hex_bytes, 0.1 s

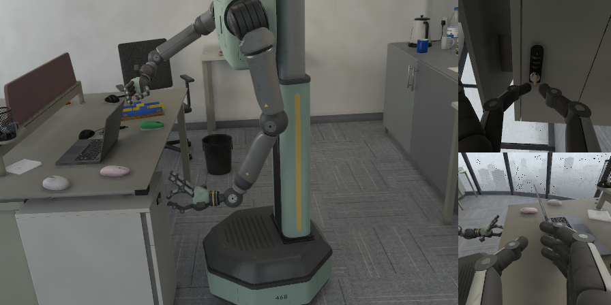R -449 530 2012, -13 26 -96, -99 -4 13, 18, tips 0 -19 145, 23 17 146, 0 17 146, -23 17 146. L -272 828 1597, -100 -1 2, -1 100 0, 10, tips 0 15 145, 23 -102 129, 0 -13 147, -23 -102 129. Base. Camera 912, -2 38 93, 100 6 0

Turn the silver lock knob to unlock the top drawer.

800800800800800800DB4800800800800800800800800800800800800803805861800800800EB9800800800800800800800800800800800800800800800
